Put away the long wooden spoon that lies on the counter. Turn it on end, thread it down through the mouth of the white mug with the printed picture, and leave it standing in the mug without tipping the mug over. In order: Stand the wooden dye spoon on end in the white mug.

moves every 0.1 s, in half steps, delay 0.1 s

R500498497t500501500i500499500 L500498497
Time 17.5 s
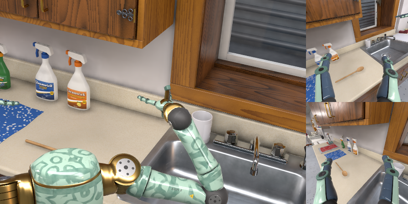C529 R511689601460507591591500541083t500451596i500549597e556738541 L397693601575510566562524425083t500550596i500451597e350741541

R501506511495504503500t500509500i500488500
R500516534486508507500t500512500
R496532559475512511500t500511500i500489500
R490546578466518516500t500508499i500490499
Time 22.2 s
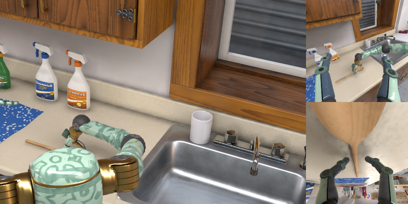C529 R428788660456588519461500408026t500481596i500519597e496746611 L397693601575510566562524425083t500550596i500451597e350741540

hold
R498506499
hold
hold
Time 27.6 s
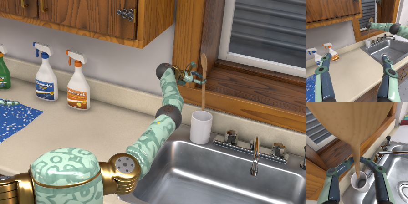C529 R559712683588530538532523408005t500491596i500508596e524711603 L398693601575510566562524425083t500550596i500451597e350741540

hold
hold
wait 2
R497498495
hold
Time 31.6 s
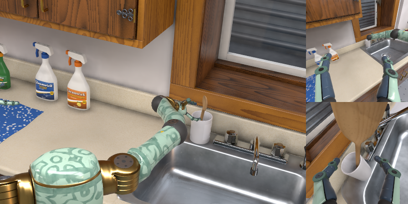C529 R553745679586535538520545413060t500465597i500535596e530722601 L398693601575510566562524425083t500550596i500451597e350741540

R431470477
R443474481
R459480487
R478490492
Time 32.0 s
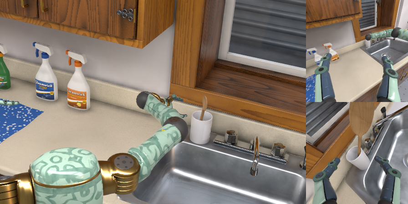C529 R540739675586535538520545413060t500465597i500535596e529719601 L397693601575510566562524425083t500550596i500451597e350741540

hold
hold
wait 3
R501498498
hold
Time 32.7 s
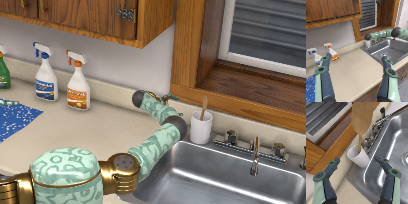C529 R538739675586535538520545413060t500465597i500535596e529719602 L397693601575510566562524425083t500550596i500451597e350741540

hold
hold
hold
hold
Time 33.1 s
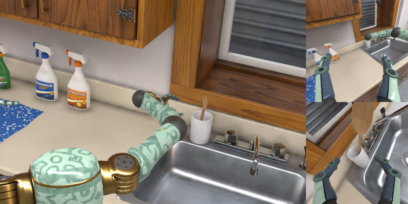C529 R538739675586535538520545413060t500465597i500535596e529719602 L397693601575510566562524425083t500550596i500451597e350741540

hold
hold
hold
hold
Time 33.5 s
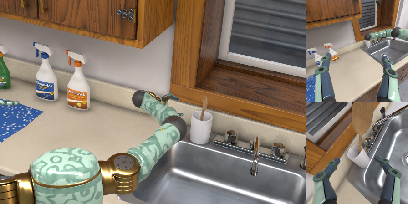C529 R538739675586535538520545413060t500465597i500535596e529719602 L397693601575510566562524425083t500550596i500451597e350741540

done
